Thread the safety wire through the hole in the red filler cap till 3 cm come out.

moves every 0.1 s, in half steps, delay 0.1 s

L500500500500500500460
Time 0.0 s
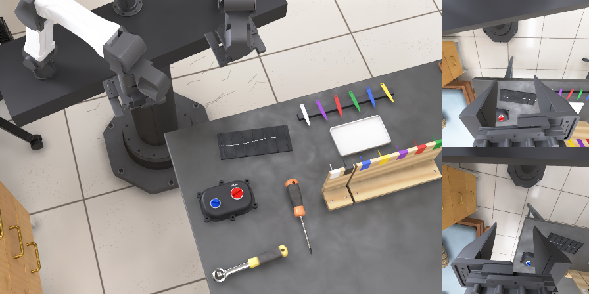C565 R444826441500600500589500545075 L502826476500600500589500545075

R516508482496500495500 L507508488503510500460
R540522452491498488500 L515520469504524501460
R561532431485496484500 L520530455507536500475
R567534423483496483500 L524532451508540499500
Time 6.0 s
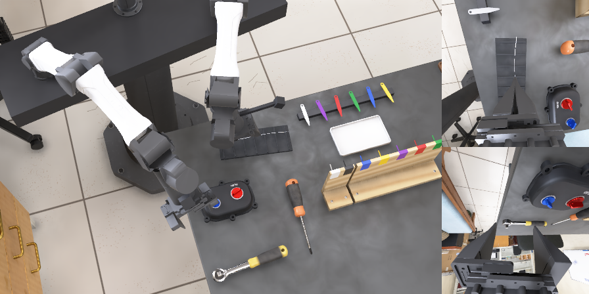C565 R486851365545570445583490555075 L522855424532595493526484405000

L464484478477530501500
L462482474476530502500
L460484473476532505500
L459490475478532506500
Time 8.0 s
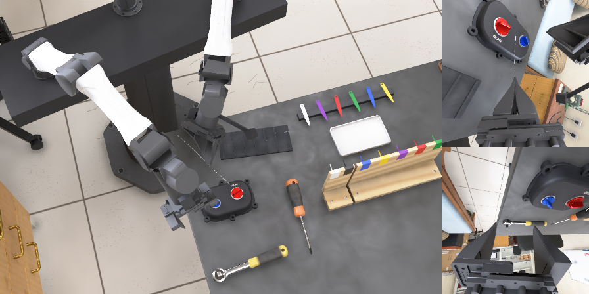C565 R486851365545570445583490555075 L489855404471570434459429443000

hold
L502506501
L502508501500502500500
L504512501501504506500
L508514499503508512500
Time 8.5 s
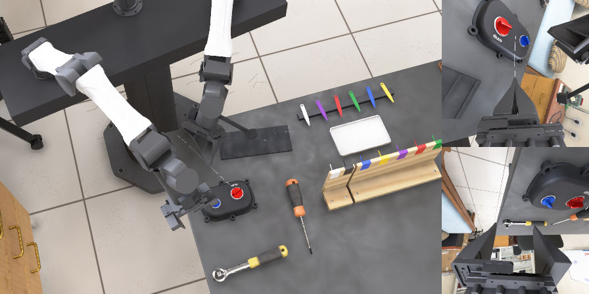C565 R486851365545570445583490555075 L489855404471570434459429443000

L510514497504508515500
L509512494501508516500
L506510495501508513500
L505506496501506508500
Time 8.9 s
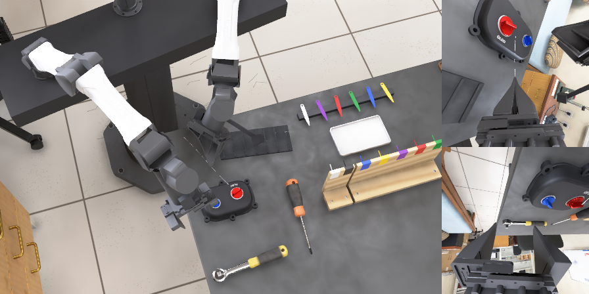C565 R486851365545570445583490555075 L491858404460567437463426444000

L504504498501504506500
L504504498501502506500
hold
hold
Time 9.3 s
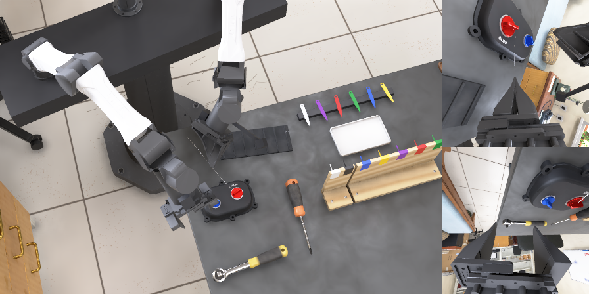C565 R486851365545570445583490555075 L492858404456566438465425445000

hold
L502506494
L504510491
L504508491
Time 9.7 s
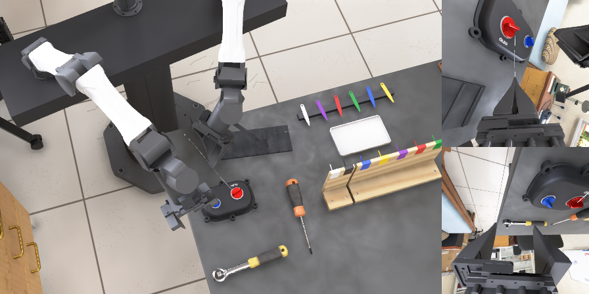C565 R486851365545570445583490555075 L492859403456565438465424445000

L503506492
hold
hold
hold
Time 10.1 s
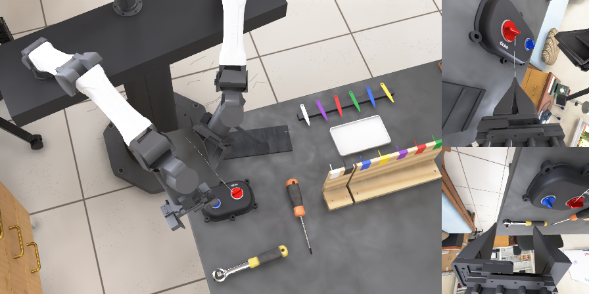C565 R486851365545570445583490555075 L493860402456565438465424445000

L502504497
L504504495
L505504494
L506502492
L506502492
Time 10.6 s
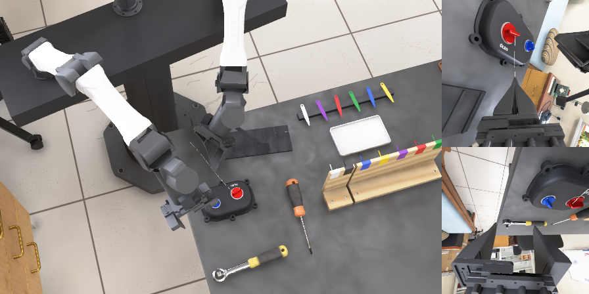C565 R486851365545570445583490555075 L493860401456565438465424445000

L505502494
hold
hold
hold
L512504487
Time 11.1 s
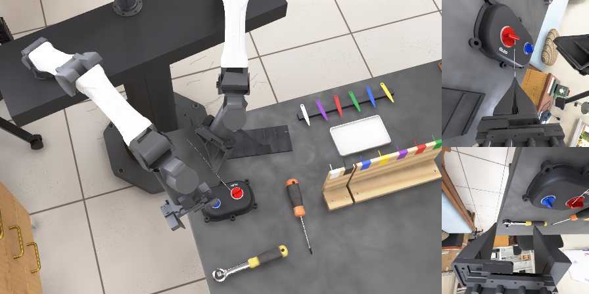C565 R486851365545570445583490555075 L494859400456565438465424445000

L522504477
L527502470
L526502472
L519502477
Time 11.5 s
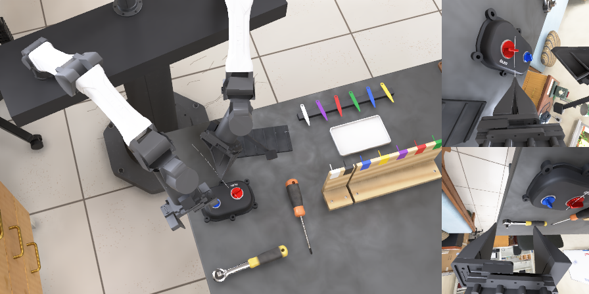C565 R486851365545570445583490555075 L499859395456565438465424445000

L515504483
L509504492
L505504496
hold
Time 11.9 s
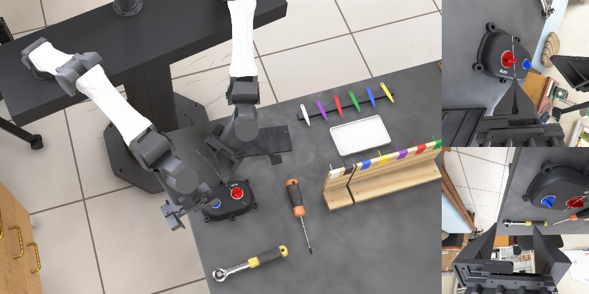C565 R486851365545570445583490555075 L500859393456565438465424445000

hold
L503504500501500498513
hold
L506504499
hold
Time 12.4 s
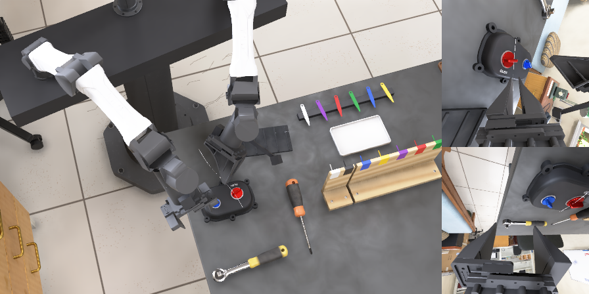C565 R486851365545570445583490555075 L500859393456566439465425445013

L511492508
L521470523
L527450535502500501517
L527434537
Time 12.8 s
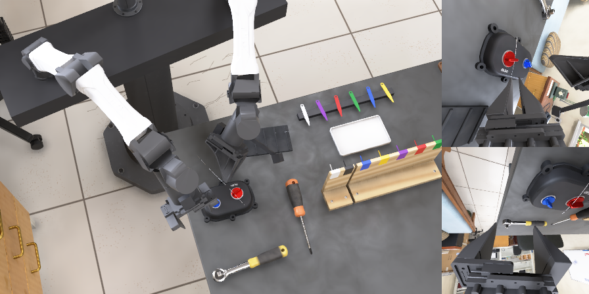C565 R486851365545570445583490555075 L503856396456566439465425444015

L521432528
L513442519
L506462512
hold
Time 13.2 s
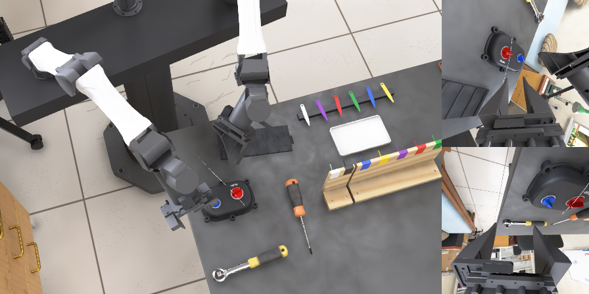C565 R486851365545570445583490555075 L507845401456566439468425442030

hold
L500492500
hold
hold
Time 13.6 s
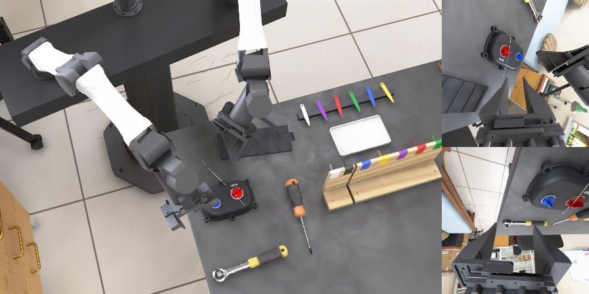C565 R486851365545570445583490555075 L507844401456566439468425442030

hold
hold
hold
hold
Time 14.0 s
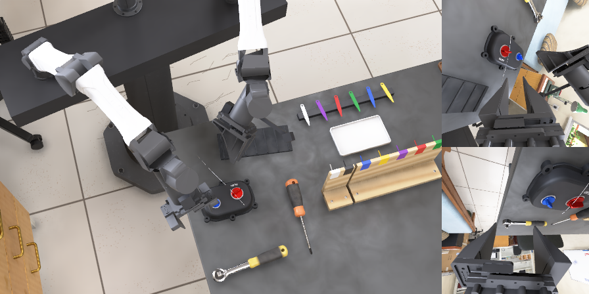C565 R486851365545570445583490555075 L507844401456566439468425442030

hold
hold
hold
hold
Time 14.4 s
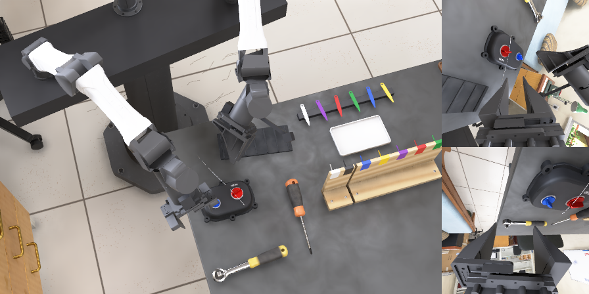C565 R486851365545570445583490555075 L507844401456566439468425442030

done
